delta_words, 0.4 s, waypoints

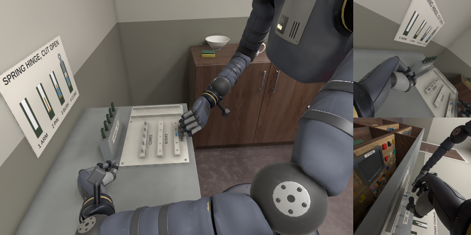R -9 463 577, -88 45 -13, 10 -9 -99, 5, tips 18 32 106, 18 62 108, 7 43 74, -10 40 66, -21 39 59. L -185 431 396, 31 34 89, 94 0 -33, 0, tips 13 -39 123, 21 -48 125, 4 -49 125, -12 -51 122, -28 -53 110. Base. Camera 499, -2 58 81, 100 3 0

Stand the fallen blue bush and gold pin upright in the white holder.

R right 3 up 13 away 1 tipnear 10 cw 17 tipright 8 open 1t500500500i500500500m500500500r500500500l500500499 L right 0t501497500i500498500m500500499r500500500l500500500 B500500500
